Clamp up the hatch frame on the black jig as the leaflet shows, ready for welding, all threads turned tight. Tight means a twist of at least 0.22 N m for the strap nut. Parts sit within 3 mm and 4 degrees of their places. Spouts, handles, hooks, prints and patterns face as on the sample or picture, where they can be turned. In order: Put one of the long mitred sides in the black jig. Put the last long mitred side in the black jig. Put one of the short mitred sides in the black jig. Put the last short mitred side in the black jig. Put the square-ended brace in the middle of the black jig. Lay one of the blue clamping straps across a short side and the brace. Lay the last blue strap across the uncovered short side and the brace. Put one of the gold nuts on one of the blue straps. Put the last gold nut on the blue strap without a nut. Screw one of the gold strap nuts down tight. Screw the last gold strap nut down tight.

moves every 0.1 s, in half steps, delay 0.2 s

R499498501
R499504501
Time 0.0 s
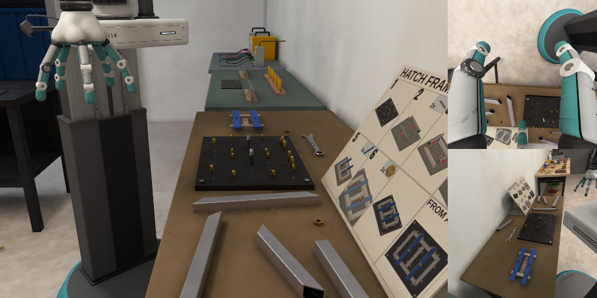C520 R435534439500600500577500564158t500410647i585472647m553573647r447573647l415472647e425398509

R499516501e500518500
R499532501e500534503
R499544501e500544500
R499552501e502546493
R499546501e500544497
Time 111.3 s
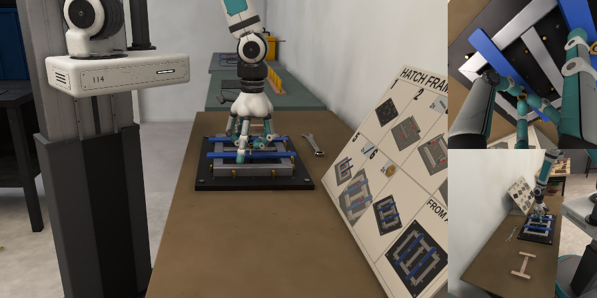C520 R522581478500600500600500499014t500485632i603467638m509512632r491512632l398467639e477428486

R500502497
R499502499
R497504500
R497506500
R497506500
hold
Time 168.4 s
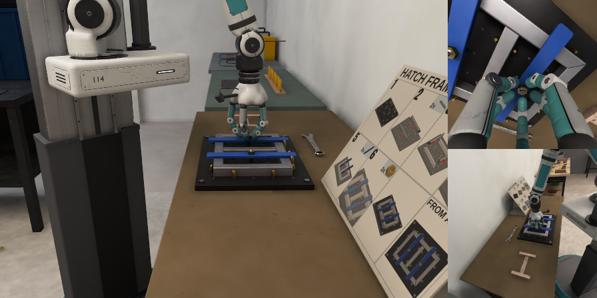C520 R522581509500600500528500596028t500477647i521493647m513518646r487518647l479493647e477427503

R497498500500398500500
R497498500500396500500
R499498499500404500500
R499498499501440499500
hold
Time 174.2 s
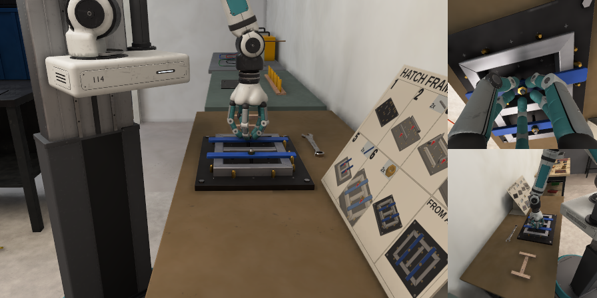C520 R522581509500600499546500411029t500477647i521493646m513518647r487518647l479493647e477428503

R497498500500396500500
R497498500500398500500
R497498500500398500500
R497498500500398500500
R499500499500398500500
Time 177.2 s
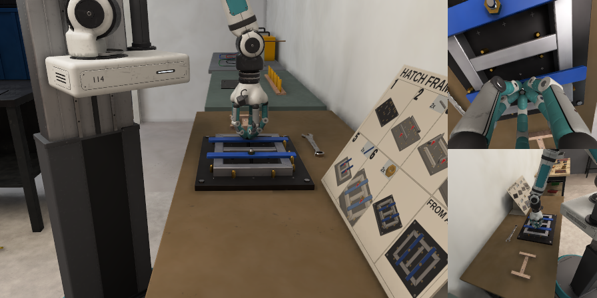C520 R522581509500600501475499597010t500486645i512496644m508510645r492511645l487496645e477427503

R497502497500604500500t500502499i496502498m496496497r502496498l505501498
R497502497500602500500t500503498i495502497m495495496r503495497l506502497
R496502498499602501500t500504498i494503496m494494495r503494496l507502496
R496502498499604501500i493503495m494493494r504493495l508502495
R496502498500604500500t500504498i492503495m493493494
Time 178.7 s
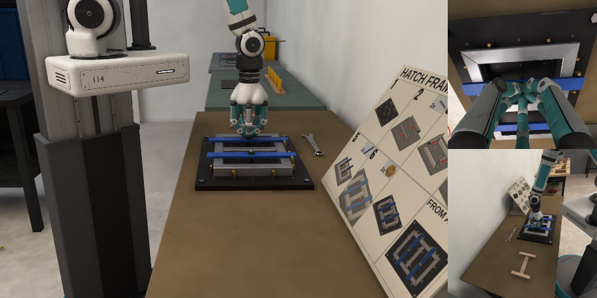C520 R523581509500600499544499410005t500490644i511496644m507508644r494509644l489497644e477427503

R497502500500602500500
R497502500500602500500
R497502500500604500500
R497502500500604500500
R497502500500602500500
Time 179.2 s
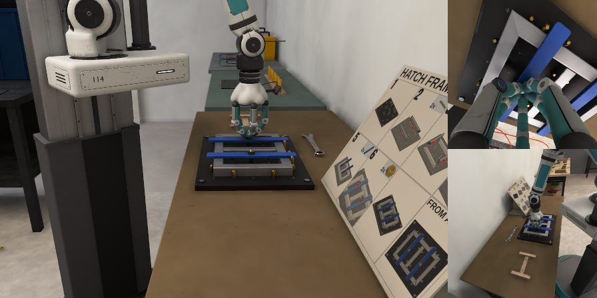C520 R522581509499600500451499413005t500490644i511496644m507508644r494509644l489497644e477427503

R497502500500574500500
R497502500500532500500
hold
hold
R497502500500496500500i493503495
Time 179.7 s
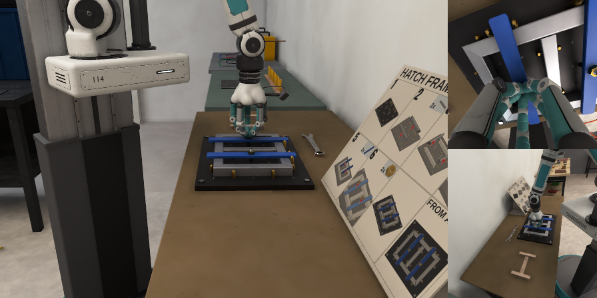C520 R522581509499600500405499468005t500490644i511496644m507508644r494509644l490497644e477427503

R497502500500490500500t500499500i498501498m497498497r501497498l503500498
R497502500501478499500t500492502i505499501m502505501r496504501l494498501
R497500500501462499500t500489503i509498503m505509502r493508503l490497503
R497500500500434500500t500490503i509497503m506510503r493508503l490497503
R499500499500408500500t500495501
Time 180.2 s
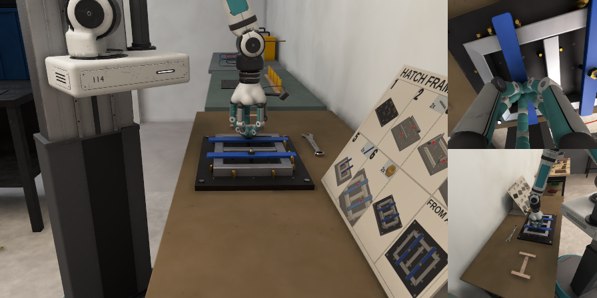C520 R522581509500600500408500461008t500487644i512496644m507509644r494510644l489496644e477427503

R499498499500396500500m502503501
R497498500500394500500
R499498501500396500500m500499500
R497498500500396500500
R499498499501396499500
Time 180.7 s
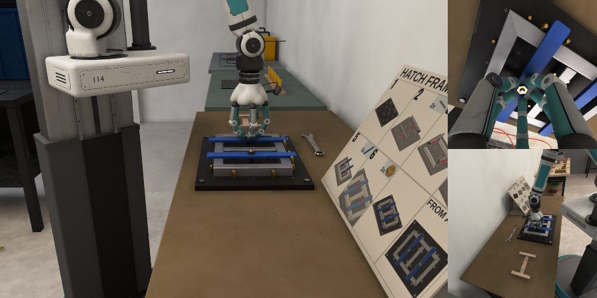C520 R522581509499600500466499406028t500478646i521493647m513518647r487517647l479493647e477428503

R499498499501396499500
R497498500500394500500
R497498500500394500500
R497498500500396500500
R499498499500404500500
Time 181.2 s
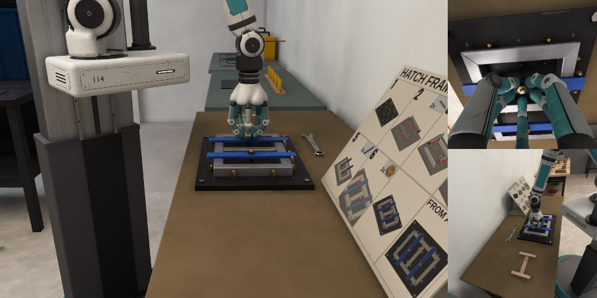C520 R522581509500600500560500420028t500478646i521493647m513517647r487518647l479493647e477427503

R499502499500438500500
R497504500
hold
hold
hold
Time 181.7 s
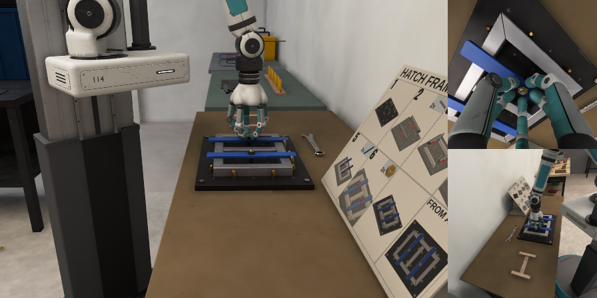C520 R522582509500600500597500475028t500478646i521493647m513517647r487518647l479493647e477428503

Rt500503500i497501500m497497500r502497500l504501500
R499500499t500504500i495502500m497496500r503496500l505502500
Rt500504500m497496500r503496500l505502500
Rt500505500i495502500m497496500r503496500l501500499
Rt500504500i495502500m497496500r503496500
Rt500505500i495502500m497496500r503496500
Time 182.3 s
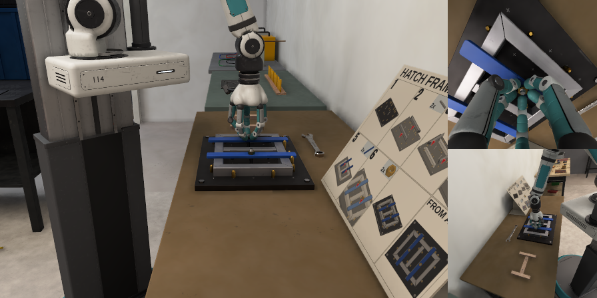C520 R522582509500600500597500474019t500482646i517495647m510514647r490514647l482495648e477428503

Rt500501500i498501499m499498499r501498499l502501500
Rt500512493i482506488m489485488r511485488l518506490
R497502500t500523483i468511473m480473473r520473473l533511476
Rt500530476i461513462m476467462r525466461l537512466
R496504498500522500500t500523482i466511468m478472468r521471467l534511469
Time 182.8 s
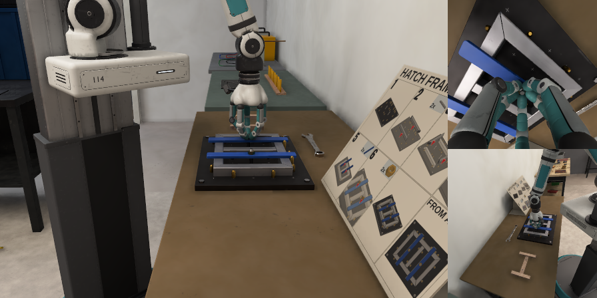C520 R523582509500600500597500474011t500486646i512496646m508510646r492511646l488496644e477428503

R496504498500564500500t500523481i466511467m478471466r522470466l534511468
R497504497500594500500t500524481i465512466r522470465l535511467
R497506497500602500500
R499506496500604500500
R499506496501606501500
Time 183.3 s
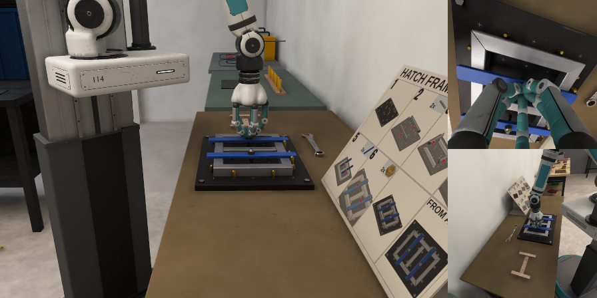C520 R523581509500600500572499431004t500490644i510496644m507507644r494509645l488496644e477428503

R499508496501592501500
R499508496499552501500
hold
hold
R499508496500546500500
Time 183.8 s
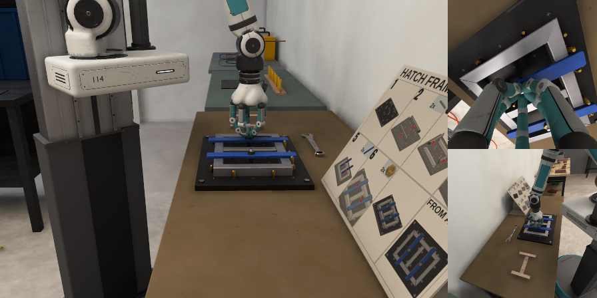C520 R523581509500600500510500401004t500490644i510496644m507507644r494509644l488496644e477428503

R497508494500590500500
R497508494500604500500
R495508494499598501500
R496508493499564501500i466515465m474473465r518467465l535505467
hold
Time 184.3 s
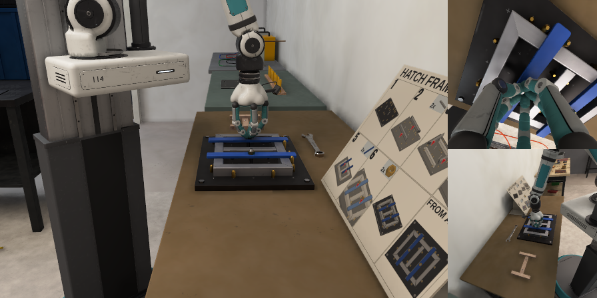C520 R523581509500600500452500412006t500490643i509493645m511505644r499511644l488502644e477428503

Rl535502468
hold
Rt500523482i466515466m474474466r516468467l534502469
R497506491t500512490i478511479m481484479r509477479l523499481
R497504491t500488500i505502496m498507496r492500496l497492497
R497500491t500477503i526495502m512526503r478520503l475486503
R500492494t500471505i528494504m516528505r477526505l471487504
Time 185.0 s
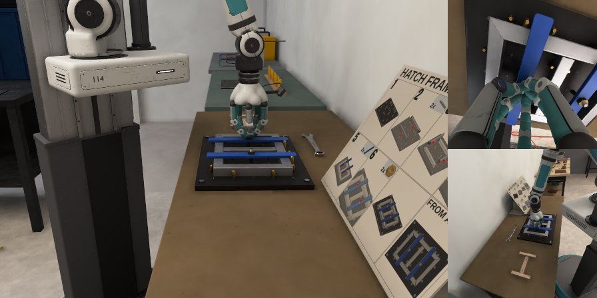C520 R522581509500600500437500423006t500489643i510492644m511504643r500511643l488502643e477427503

R499476499i523495504m513523505r483520505l474489504
R497462500t500490501l489495501
R497444500l498498500
R497432500
R499442501
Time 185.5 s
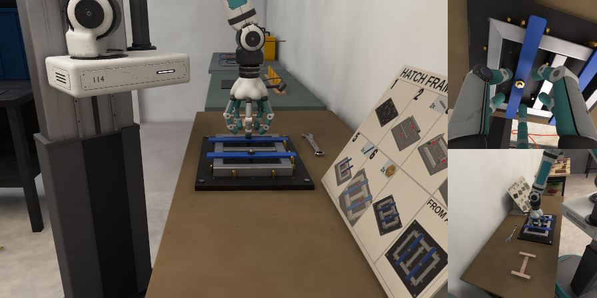C520 R522576508499600500436499423064t500460647i538487647m524532647r477533647l460487646e473425502

R499464501
R499484499
hold
R499498499
hold
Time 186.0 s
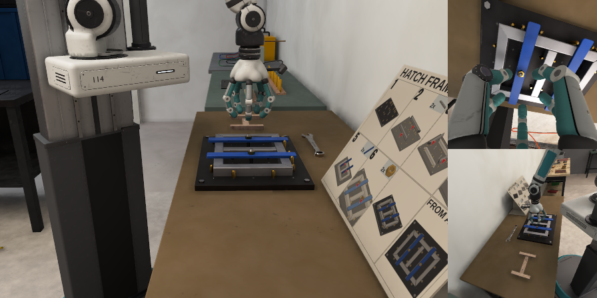C520 R522565508500600500436499423065t500459647i538487647m524533647r476533647l461487646e464419501

hold
R497500500
hold
hold
hold
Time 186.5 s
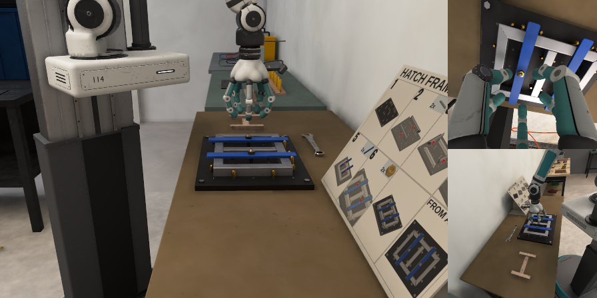C520 R522565508499600500436499423065t500459647i538487647m524533647r476533647l461487646e464419501

hold
hold
hold
hold
hold
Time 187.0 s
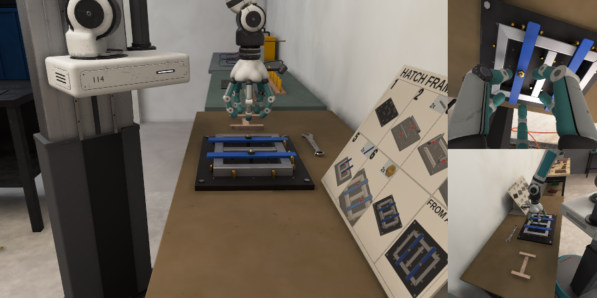C520 R522565508499600500436499423065t500459647i538487647m524533647r476533647l461487646e464419501

done
